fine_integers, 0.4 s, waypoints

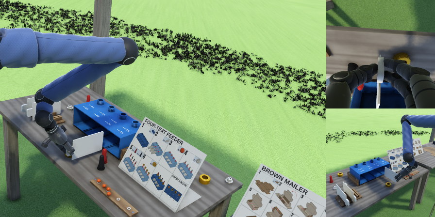R 509 -308 94, 48 -21 -85, 43 90 3, 6, tips 0 -15 176, 15 13 177, -15 13 178. Base. Camera -798 -1081 1093, 88 22 -43, 31 -94 14
50897,-30787,9447,5874,25279,-1306,560,0,-1490,17590,1517,1333,17711,-1517,1307,17814,0,0,0

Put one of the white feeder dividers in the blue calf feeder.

64416,-37732,8944,5658,25108,-1458,0,0,1111,16199,1517,-570,16911,-1517,-924,16738,8,13,8
